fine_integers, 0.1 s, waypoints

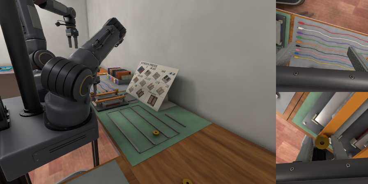R 312 205 70, 0 0 -100, 56 -83 0, 38. L 321 482 364, 0 0 -100, 0 100 0, 110. Base. Camera -60 -624 408, 66 66 -35, 72 -69 4
31240,20485,6991,30042,9185,-39,3793,32060,48187,36449,3,-31398,21,11000,0,0,0

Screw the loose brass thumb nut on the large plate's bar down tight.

31318,20481,6975,30120,8962,1,2294,32068,48146,36461,2,-31407,5,11000,11,-1,7
